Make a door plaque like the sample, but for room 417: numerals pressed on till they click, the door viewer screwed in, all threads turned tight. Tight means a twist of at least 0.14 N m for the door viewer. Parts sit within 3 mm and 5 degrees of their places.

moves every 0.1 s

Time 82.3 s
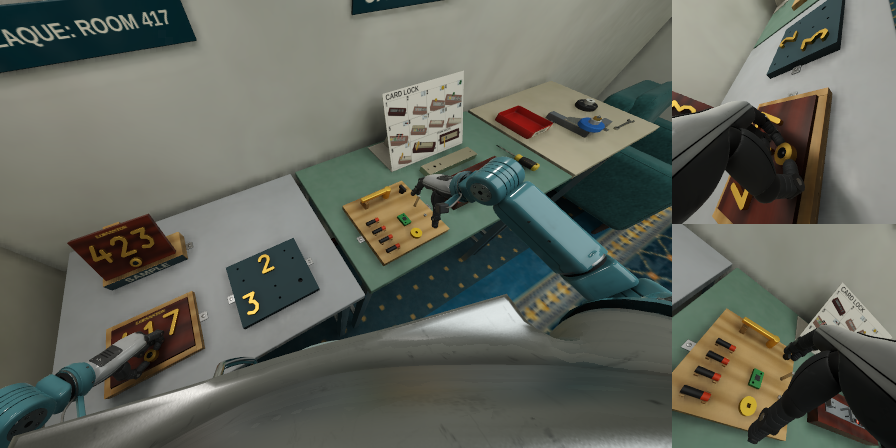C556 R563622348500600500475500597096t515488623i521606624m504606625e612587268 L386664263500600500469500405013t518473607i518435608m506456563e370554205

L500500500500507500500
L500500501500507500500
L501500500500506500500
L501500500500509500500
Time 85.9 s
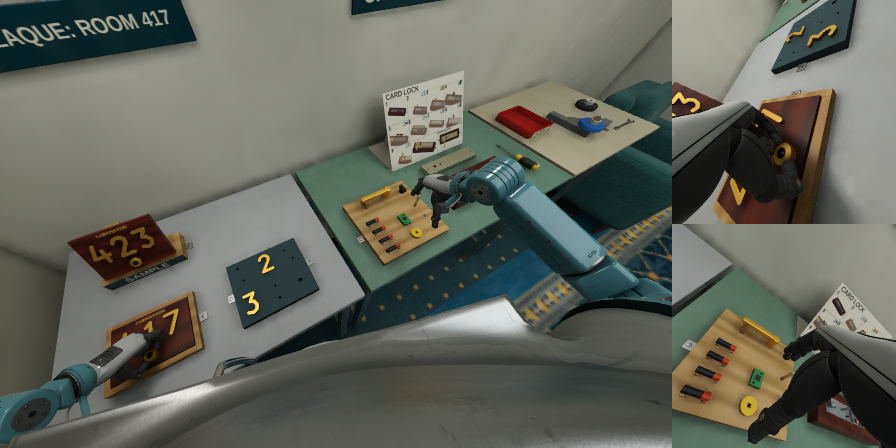C556 R563622348500600500475500597096t515488623i521606624m504606625e612587268 L386664263501600500478500402013t516473606i518435607m507456571e371555202

L500500500500491501500t501496498m500500497
L499500500500491501500m500500497
L499500500500491501500
L500500501500492500500m500500497
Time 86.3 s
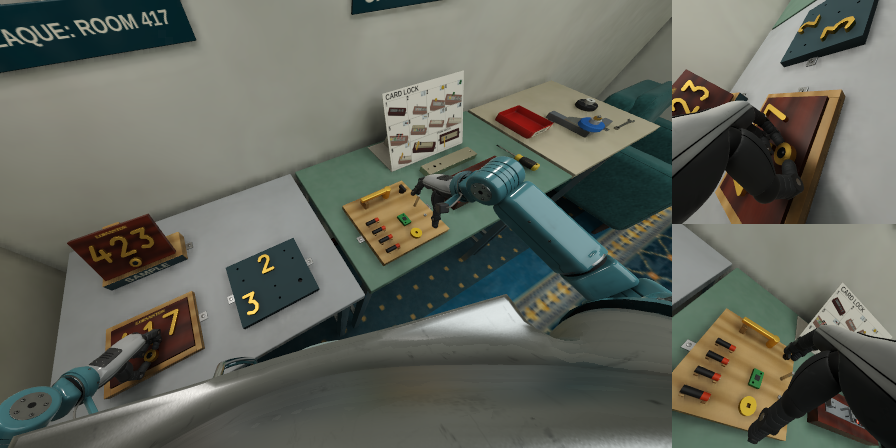C556 R563622348500600500475500597096t515488623i521606624m504606625e612587267 L386664262501600500491500400012t517473606i518435607m507456567e370554204

L500500500500493500500
L500500500500497500500m500500497
L500500500500502500500
L500500501500507500500
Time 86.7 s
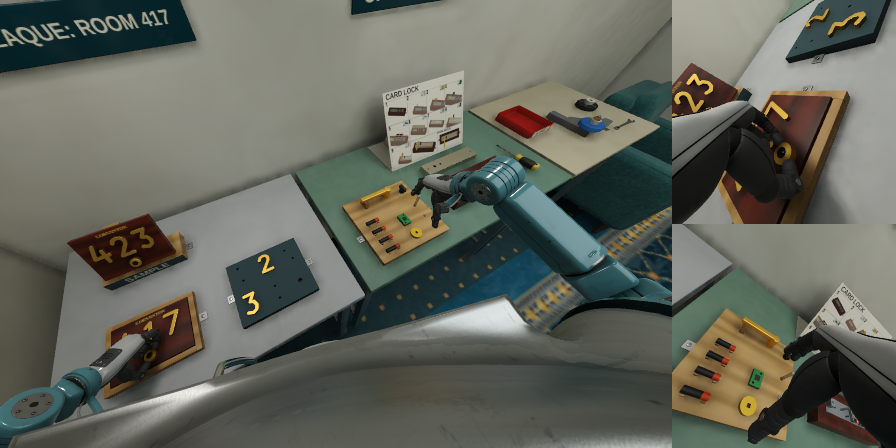C556 R563622348500600500475500597096t515488623i521606624m504606625e612587267 L386664262501600500495500400012t517473606i518435607m507456564e370554204

L500500501500510500500m500499498e502503495
L501500501500511500500
L503500502500512500500e505510487
L502500501500511500500
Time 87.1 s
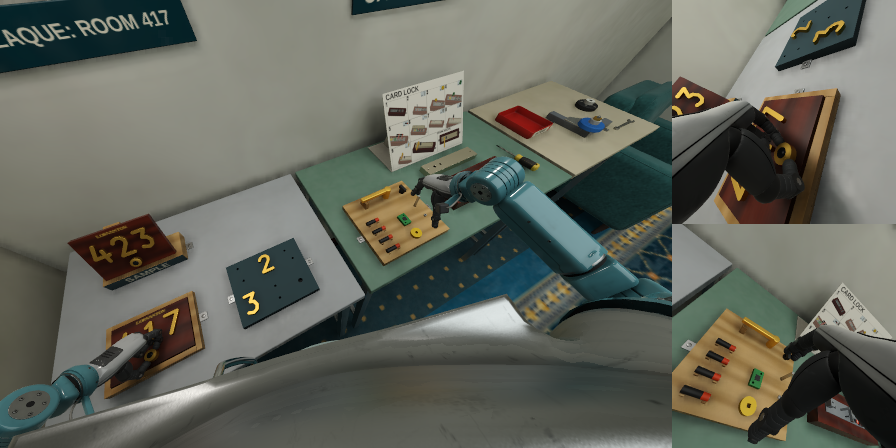C556 R563622348500600500475500597096t515488623i521606624m504606625e612587268 L386664263501600500480500402013t517473607i518435607m507455562e371556201

L500501500500511500500e512518478
L499500500500511500500
L499500500500511500500
L500500500500511501500
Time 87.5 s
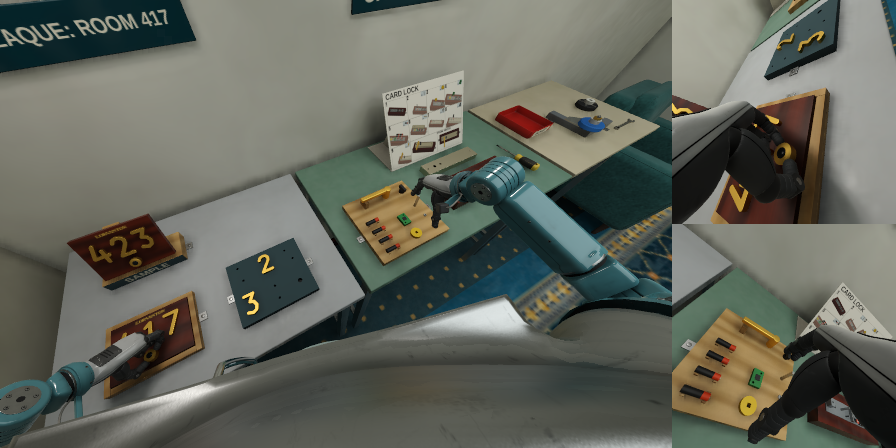C556 R563622348500600500475500597096t515488623i521606624m504606625e612587267 L386664263501600500465500406013t518473607i518435607m507455562e375562194

L500500500500512501500
L500501500500526500500
L501501501500543500500
L501501500500554500500
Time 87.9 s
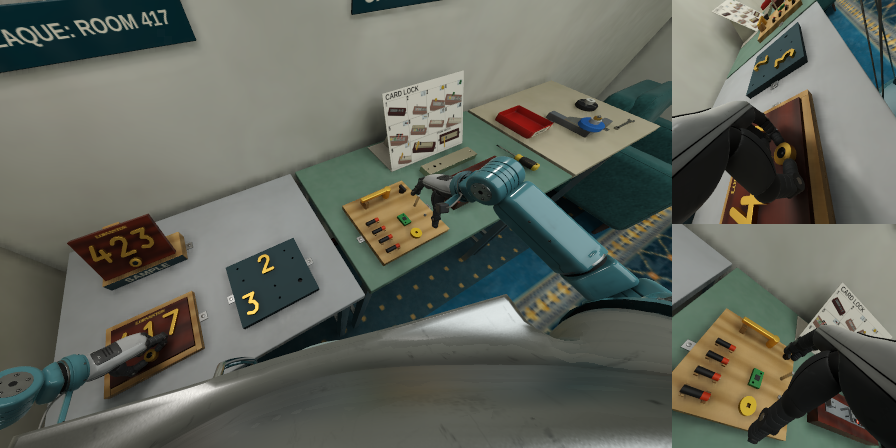C556 R563622348500600500475500597096t515488623i521606624m504606625e612587268 L386664263500600500433500425013t518473606i518435607m507455562e378569195

L501501500500558500500
L502501500500558500500
L502501500500558500500
L502501499500558500500
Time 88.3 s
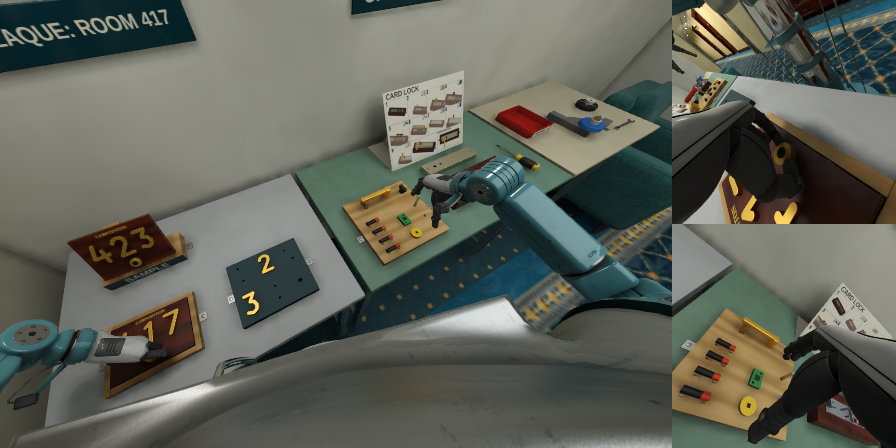C556 R563622348500600500475500597096t515488623i521606624m504606625e612587268 L386664263500600501400500498013t518473606i518435607m507455562e380578210

L502500499499556500500t499497499
L502500499499538500500t499499499i500502499
L501500500499514500500t500501500i500499500
L501501500500484501500
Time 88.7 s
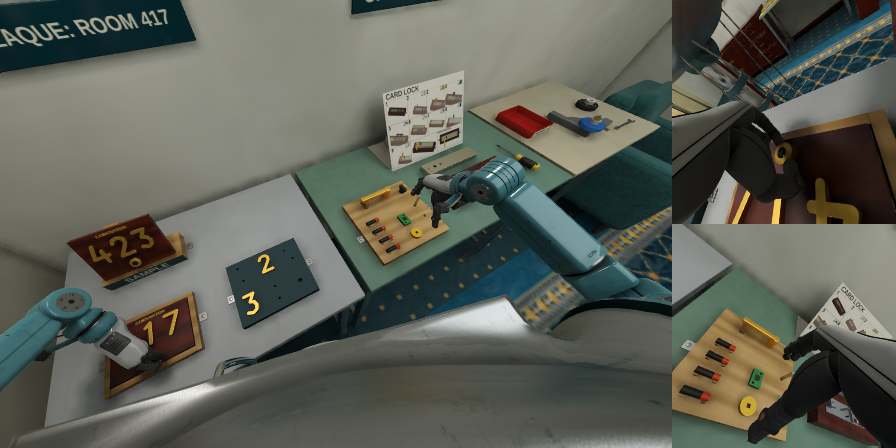C556 R563622348500600500475500597096t515488623i521606624m504606625e612587267 L386664262501600500413501549014t518473607i517434607m507455562e381581219

L501501500500459501500t500502500i500498500
L500500499500446500500t499502500i499497500e494487465
L499500500500442500500t500503500
L499500500500442500500i500498500
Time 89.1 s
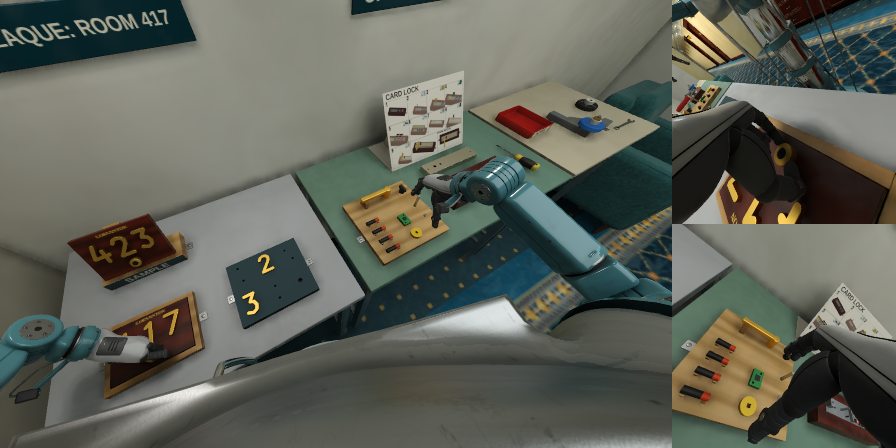C556 R563622348500600500475500597096t515488623i521606624m504606625e612587267 L387664263500600500401500484018t518476607i517431608m507455562e379577207

L499500500500442500500
L498500500500442500500t499500500i500499500m500501505
L498500500500443500500t499498500i500502500m500501512e495472475
L499499500501457500500t499495500i500505500
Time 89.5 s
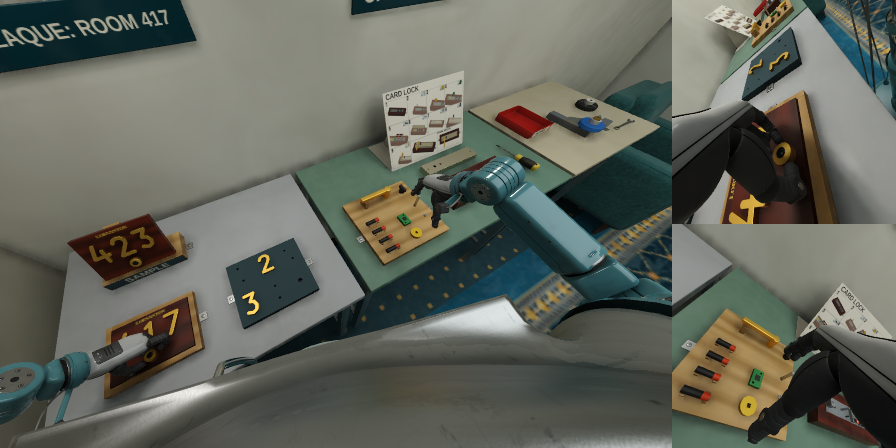C556 R563622348500600500475500597096t515488623i521606624m504606625e612587268 L386664263500600499444499417018t517477607i517431608m507456568e378568194

L500499500501475500500t500495500
L500500501501487500500i500505500
L500500500500491500500t500501499i500501499
L501501501500492500500t500498498i500502498m500500499
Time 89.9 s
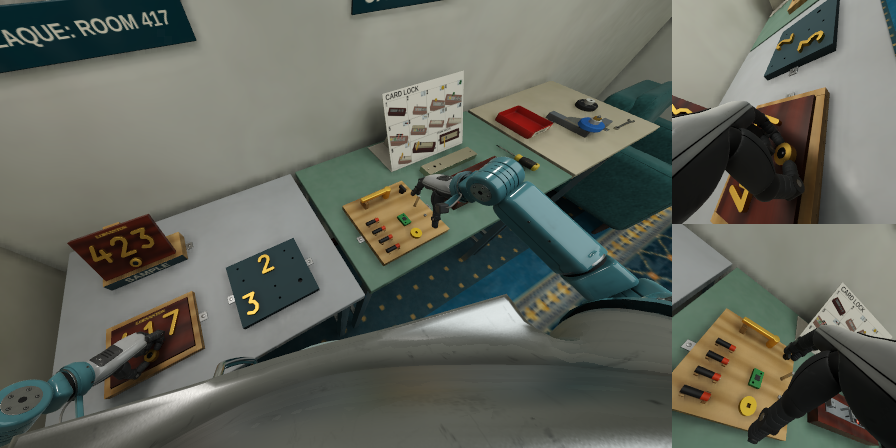C556 R563622348500600500475500597096t515488623i521606624m504606625e612587267 L386664263501600500466500406013t517474607i517435608m507456574e376562194

L501501501500491500500t501495498i501505498m500500497e489486517
L502500502501491499500i501505498e489482522
L502499502501491499500m500500497e489484522
L500499500500491500500t501494498i501506498m500500497
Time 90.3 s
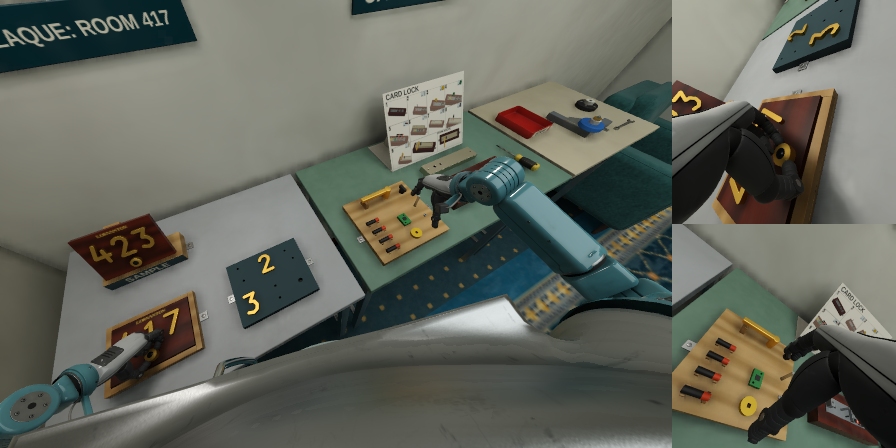C556 R563622348500600500475500597096t515488623i521606624m504606625e612587268 L386664263501600501480501402013t516474607i518435607m507456571e371556202

L499499499500491501500m500500497
L499500499499491501500m500500497
L499500499499491500500t501496498i501505498m500500497
L499500499500492500500t500498499i500503499m500500497e498497506
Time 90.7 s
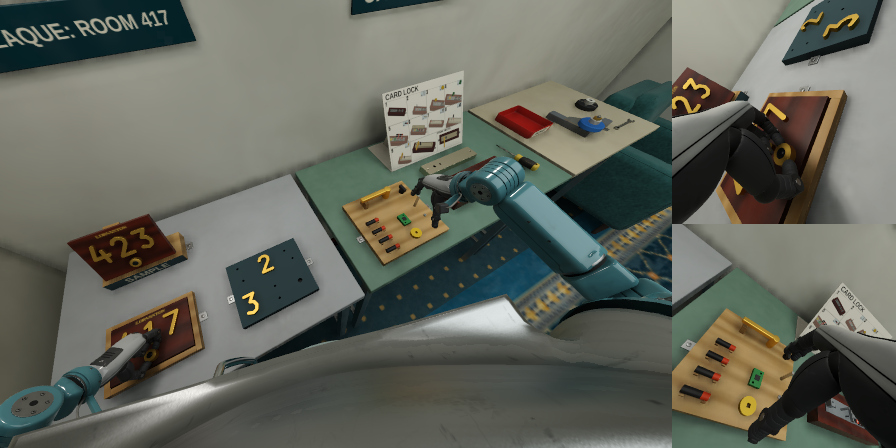C556 R563622348500600500475500597096t515488623i521606624m504606625e612587267 L386664263500600500493500400013t517473607i518435608m507456567e370554204

L500500499500495500500
L500500500t500498499i500504499
hold
hold
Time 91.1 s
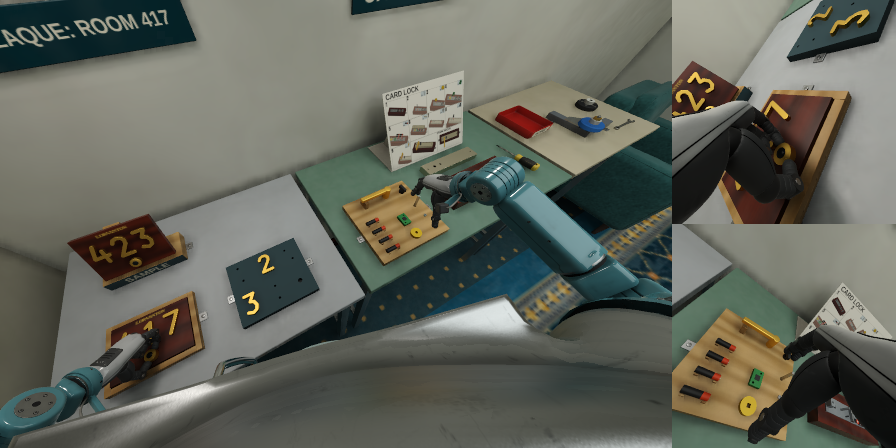C556 R563622348500600500475500597096t515488623i521606624m504606625e612587267 L386664263500600500498500400012t517473607i517435608m507456565e370554205

L500500500500504500500
L500500500500507500500
L500500500500508500500m500499499
L500500500500508500500t500497498i501505498
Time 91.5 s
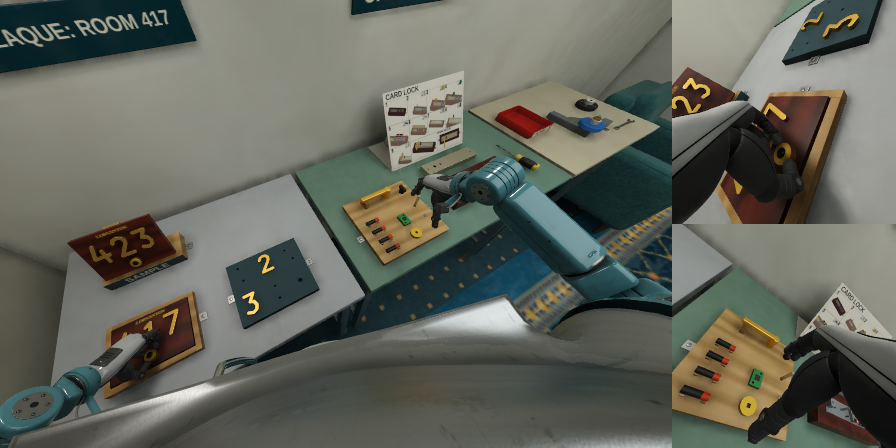C556 R563622348500600500475500597096t515488623i521606624m504606625e612587267 L386664263500600500490500401013t518473607i517435608m507456565e370554205

L501500501500509500500e502503495
L501500501500509500500m500500499
L500500500500508500500
L500500501500508500500m500500499e499500503
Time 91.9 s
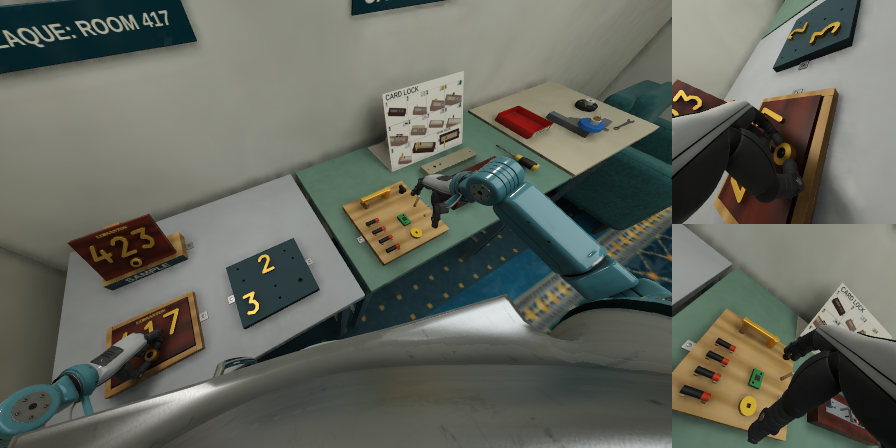C556 R563622348500600500475500597096t515488623i521606624m504606625e612587268 L386664263500600500478500402013t518473607i517435608m507455564e371555203

L500500500500509500500t499498499i500503499
L500500501501509500500i501504499m500500501
L500500500500509499500
L500500500500509499500m500501502
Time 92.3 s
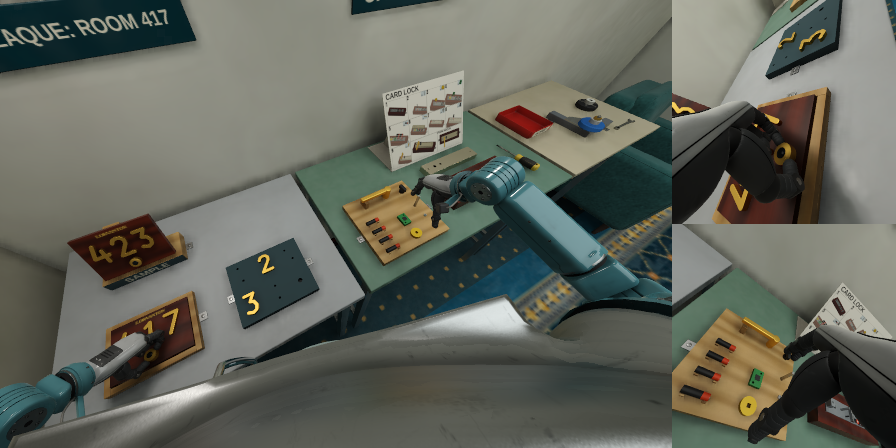C556 R563622348500600500475500597096t515488623i521606624m504606625e612587268 L386664263500600500466500406013t518473607i518435608m507455564e369553207

L500500500500509500500i500504498m500500501
L501500500500511500500t499497498i500505498m500500499
L501500500500518500500
L501500500500524500500t500496498i501506497
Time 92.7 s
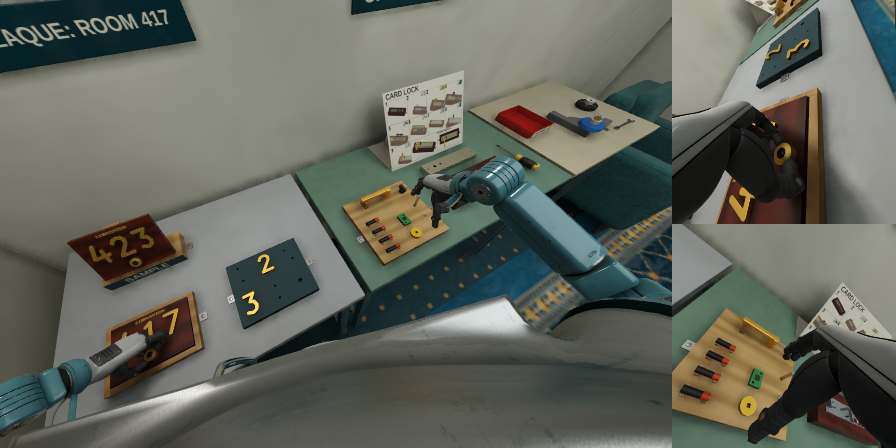C556 R563622348500600500475500597096t515488623i521606624m504606625e612587268 L386664263500600501450501413013t518473607i517435608m507455564e369552211

L501500500499526500500m500500499
L501500500499528500500t499495498i501507497
L502501500500538500500
L502501500500550500500
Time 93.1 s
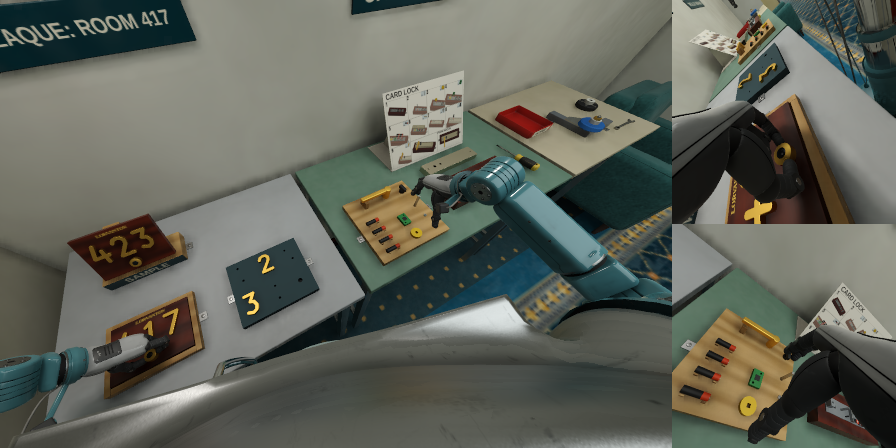C556 R563622348500600500475500597096t515488623i521606624m504606625e612587268 L386664263500600501418500442013t517473607i517435608m507455563e368553219

L502501500500557500500
L502501499500558500500t500494497
L502501499500558500500
L502501499500556500500t500496498i501506498
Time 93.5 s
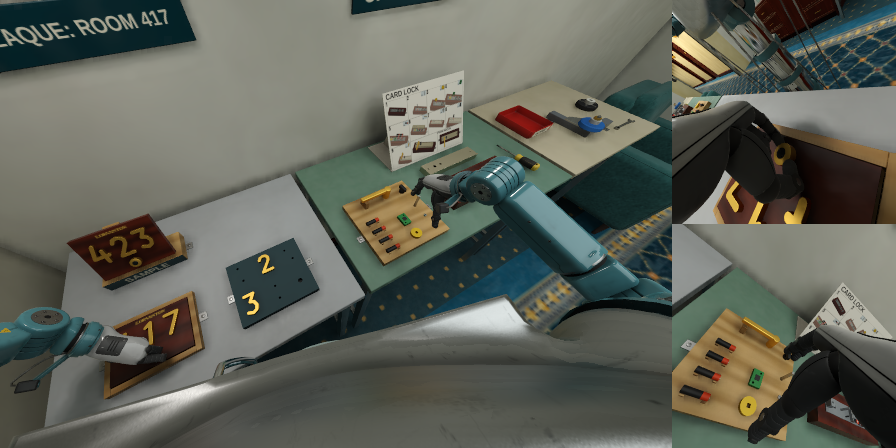C556 R563622348500600500475500597096t515488623i521606624m504606625e612587267 L386664262500600500402500519013t517473607i517435608m507455563e371556234

L502500500500537500500t500498499i500502499e507506520
L502500500500512500500t500501500i500499500
L502501500500481500500
L501501500500457499500t499502500i500498500
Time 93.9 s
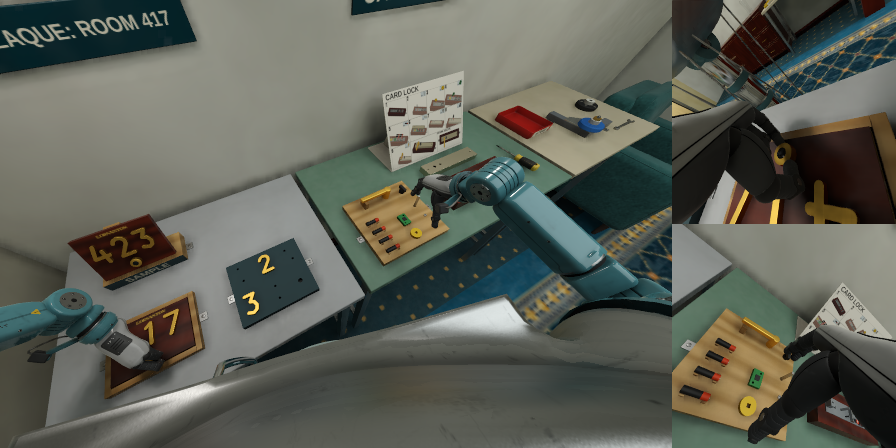C556 R563622348500600500475500597096t515488623i521606624m504606625e612587267 L386664262500600500411500546014t518474607i517434608m507455563e372558238

L500500500500445499500t499503500i500497500
L500500500500442500500t499504500i499496500
L500500501501442500500t500503500
L499499501501443500500t500501500m500501504
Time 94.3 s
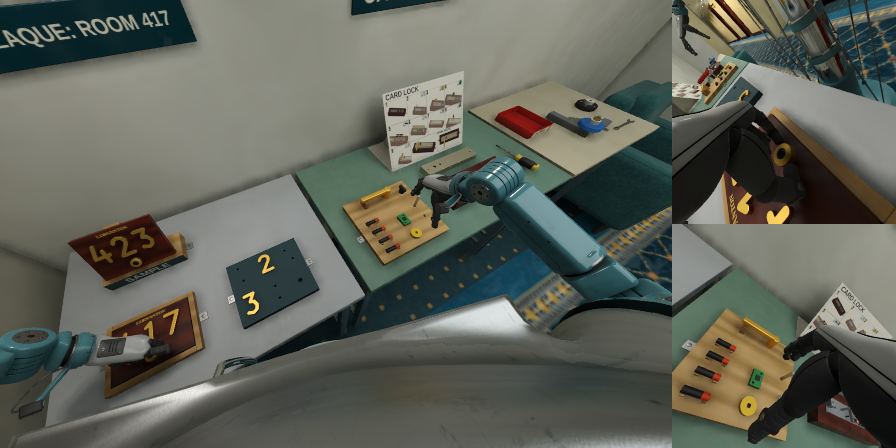C556 R563622348500600500475500597096t515488623i521606624m504606625e612587267 L386665263500600500407500463020t516478607i517430608m507455563e369556223

L498499500501453500500t500499500m500500506
L499499500500464500500t500499499m500500506
L499500500500471500500m500500506
L499500500500474500500m500501505
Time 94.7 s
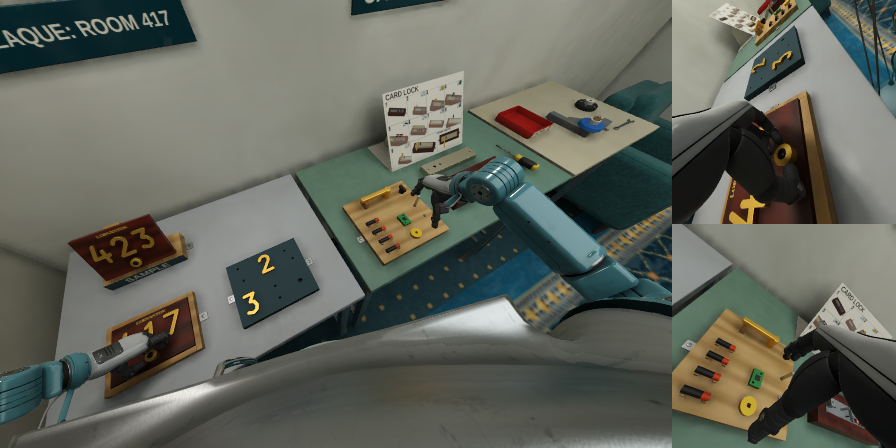C556 R563622348500600500475500597096t515488623i521606624m504606625e612587267 L386664263501600500442500419019t517477606i517430608m507456570e369553213

L500500500500478500500t501495500i501506500m499501504
L500500500500485500500
L500500500500490500500i501506499m500500501
L499500501501492500500t500502500i500501499
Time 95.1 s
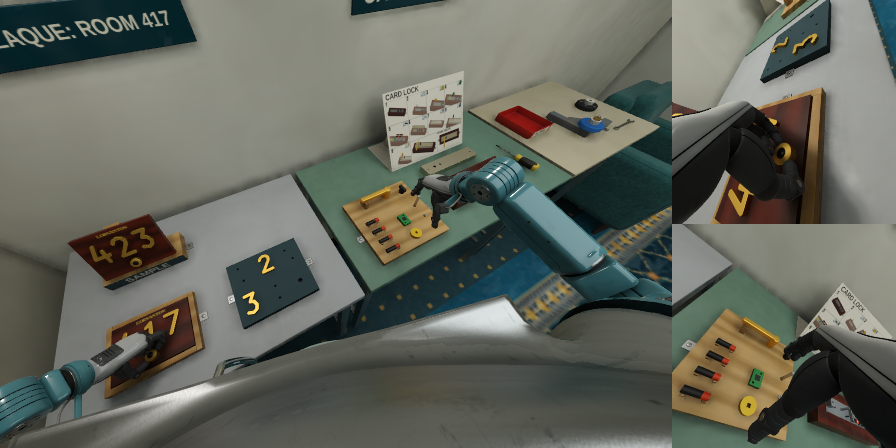C556 R563622348500600500475500597096t515488623i521606624m504606625e612587267 L386664263500600500461500408013t517474607i518434608m506457574e369554208

L500500500501492500500t500500499i500503498m500499500e502503492
L500500501501492500500t500497498i500505498m500500497
L499500501500492501500t500494498i501506497
L500499500500492500500i501505498m500500497
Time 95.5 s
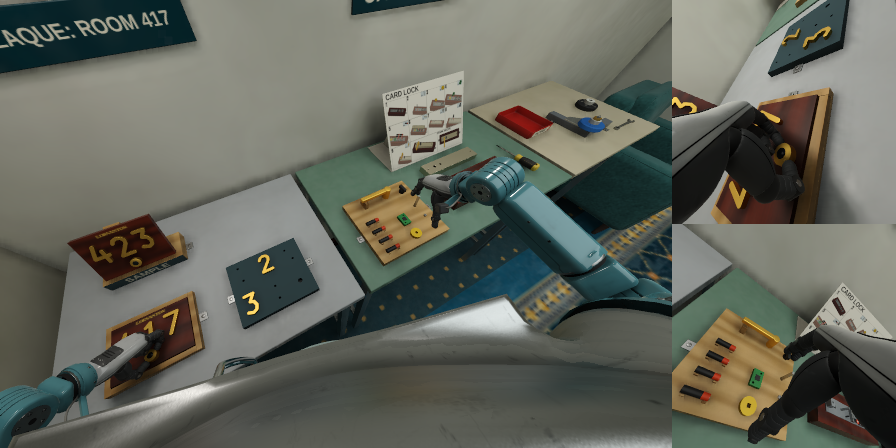C556 R563622348500600500475500597096t515488623i521606624m504606625e612587267 L386664263501600500473500404013t517474606i518435607m506457572e371555204

L500499500501492500500m500500497e502502492
L499499500500492501500t501498499i501504498m500500497e500500497
L499500500500491501500t501499499m500500497
L499500500499490501500m500500497
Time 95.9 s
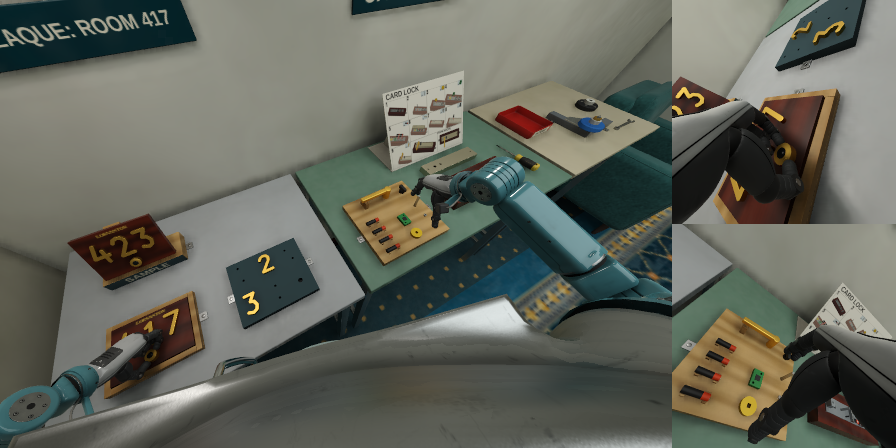C556 R563622348500600500475500597096t515488623i521606624m504606625e612587267 L386664263501600501484501401012t517473606i518435608m506457568e371556201

L500500500499491500500t500500499i500503499m500500497
L500500500500492500500m500499498
L499500500500493500500
L499500499500497500500
